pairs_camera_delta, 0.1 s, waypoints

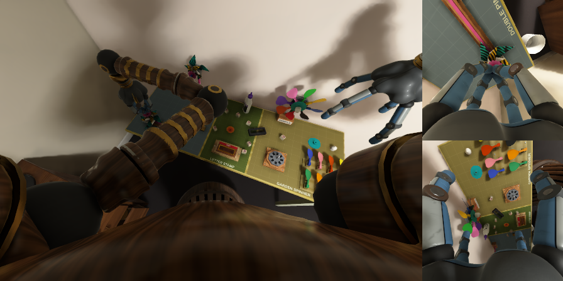R 510 -100 495, -1 43 90, -99 11 -6, 195, tips 0 -110 179, 110 0 179, 0 110 179, -110 0 179. L -367 -172 782, 3 43 90, -22 88 -41, 5, tips 0 11 178, 12 0 179, 0 -13 178, -12 0 178. Camera 763, 0 -43 -90

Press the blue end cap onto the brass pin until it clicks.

R: position x=+0 y=+0 z=+0 rotation rx=+0.2 ry=+0.2 rz=-0.1 index index_x=+0 index_y=+0 index_z=+0 middle middle_x=+0 middle_y=+0 middle_z=+0 ring ring_x=+1 ring_y=+0 ring_z=+0 | L: position x=-7 y=-2 z=+5 rotation rx=+0.2 ry=-0.3 rz=+0.1 grip=-5 thumb thumb_x=+0 thumb_y=-14 thumb_z=-10 index index_x=-23 index_y=+0 index_z=-15 middle middle_x=+0 middle_y=+23 middle_z=-15 ring ring_x=+23 ring_y=+0 ring_z=-15
